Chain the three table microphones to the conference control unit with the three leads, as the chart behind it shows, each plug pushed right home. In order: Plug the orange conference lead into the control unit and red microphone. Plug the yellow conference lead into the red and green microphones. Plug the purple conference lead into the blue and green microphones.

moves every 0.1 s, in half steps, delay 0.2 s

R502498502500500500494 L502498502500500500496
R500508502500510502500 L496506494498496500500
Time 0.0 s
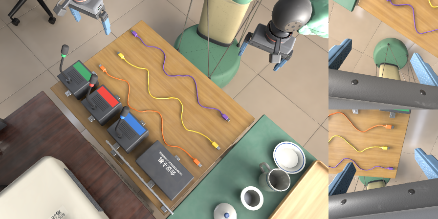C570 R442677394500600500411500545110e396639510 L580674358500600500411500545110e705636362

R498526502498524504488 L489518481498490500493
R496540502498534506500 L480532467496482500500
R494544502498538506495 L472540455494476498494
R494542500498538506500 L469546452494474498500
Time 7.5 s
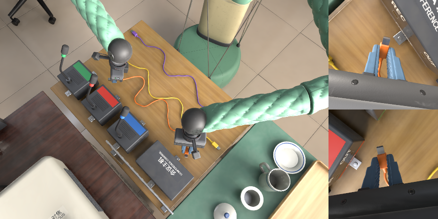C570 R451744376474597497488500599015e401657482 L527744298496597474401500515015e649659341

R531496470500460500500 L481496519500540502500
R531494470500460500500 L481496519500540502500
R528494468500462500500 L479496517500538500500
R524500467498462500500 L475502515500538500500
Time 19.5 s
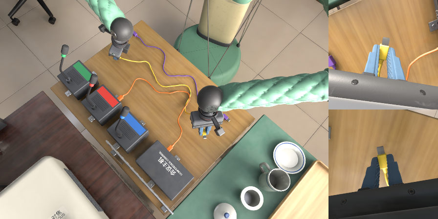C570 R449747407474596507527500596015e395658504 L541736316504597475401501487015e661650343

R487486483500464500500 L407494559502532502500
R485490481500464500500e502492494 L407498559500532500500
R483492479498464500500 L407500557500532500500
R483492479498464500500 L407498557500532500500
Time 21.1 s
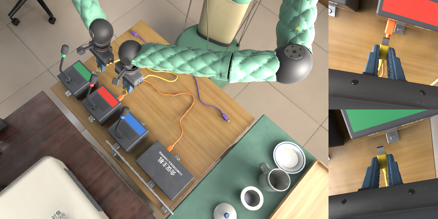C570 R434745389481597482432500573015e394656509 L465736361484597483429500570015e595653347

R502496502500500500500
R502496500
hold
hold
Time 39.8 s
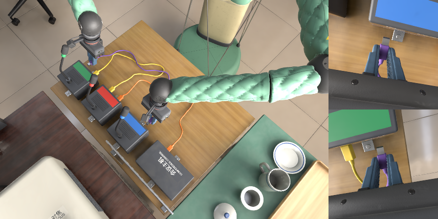C570 R424745398482597482431501572015e393657523 L492745329481596482430500572015e624657341

R496494494 L494498494
R496496494 L494496492
R496496492 L494496492
R494496492 L494496492
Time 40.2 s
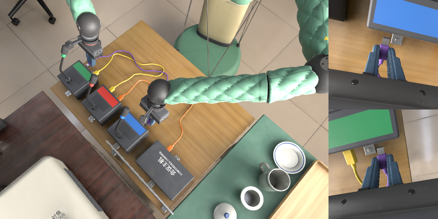C570 R423745397482597482431501572015e393657522 L490745328481596482430500572015e623657341

R494496492 L496496492
R494496494 L496496492
R494496492 L494496492
R493496490 L491496490
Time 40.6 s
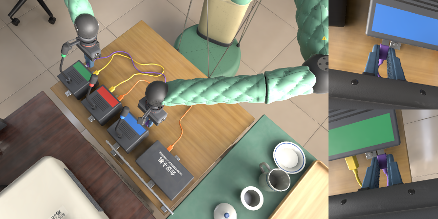C570 R421745395482597482431501572015e393657521 L488745326481596482430500572015e621657341

R491496490498498502500 L491496490
R491496488 L491496490
R489496487 L487498487
R489496487 L487498487
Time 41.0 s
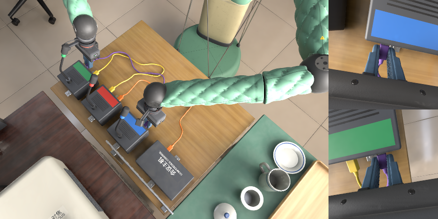C570 R420745394483597483430500572015e393658520 L487745325482597482430500572015e620658341

hold
hold
R500496498 L500498498
R504496502 L504498504
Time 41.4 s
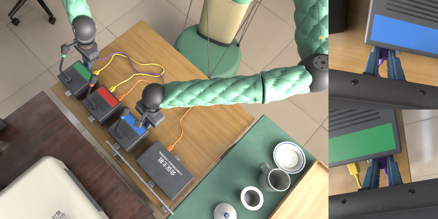C570 R419745394483597483430500572015e393658520 L486745325482597483430500572015e618658341

R506496504
L504496504
hold
hold
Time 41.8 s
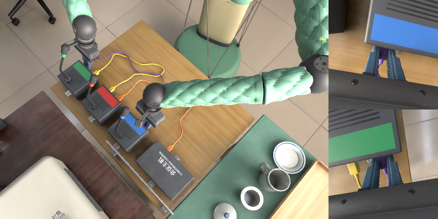C570 R419745394482597481430501571015e393658520 L486745325481596482430500572015e619658341

hold
R504494504500500500515 L504496504500500500515
hold
hold
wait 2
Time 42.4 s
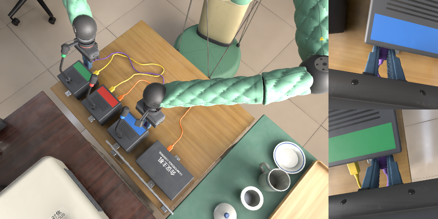C570 R419745394482596481430501571015e393658521 L486745325481596482430500572015e620658341

hold
R506482504 L504482504
R513452511e500484502 L513452509
R523426527500500500515e501474514 L529426521498500500515
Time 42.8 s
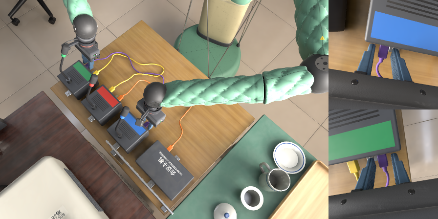C570 R420745394482596481430501571030e393658521 L487745325481596482430500572030e620658341

R534414546 L550416531
R541418562500500500528 L564418539500500500532e554462499
R543424566 L568422539e558462501
R539436560502500500509 L564436537502500500515e552468503
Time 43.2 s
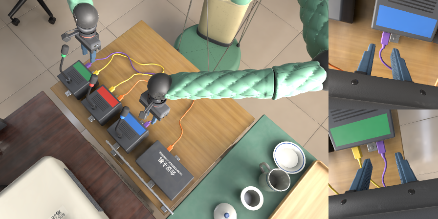C570 R424732399482596481430501571045e393653527 L492733329481596481430501572033e627651341

R530452546 L549454527
R520468529 L531470516
R509486514 L514484507
R504496504
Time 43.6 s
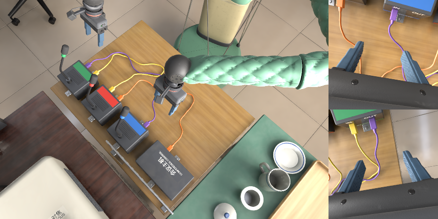C570 R431720411482596481430501571070e393651538 L504720336480596481430500572070e640642342

hold
hold
hold
hold
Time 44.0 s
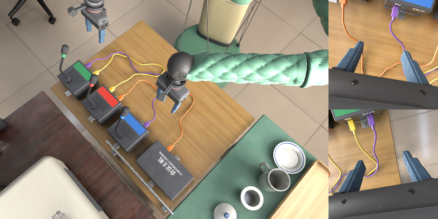C570 R432718413482597482430500571070e393651539 L506717337481596481430500572070e641641342

R504494502 L504496502
hold
hold
R502496502
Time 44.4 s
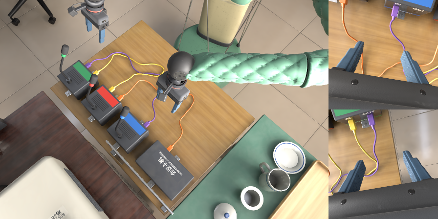C570 R432717413482597482430500571070e393651539 L506717337481596481430500572070e641641342

hold
hold
hold
hold
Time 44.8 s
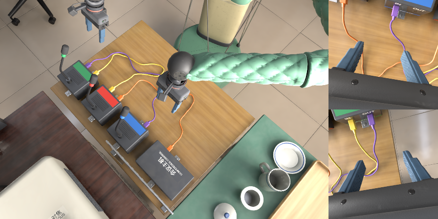C570 R432717413482597482430500571070e393651539 L506717337481596482430500572070e642641342

hold
hold
hold
hold
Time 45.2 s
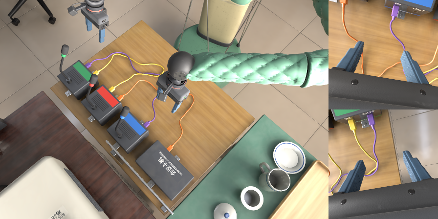C570 R432717413482597482430500571070e393651539 L506717337481596481430500572070e642641342

done
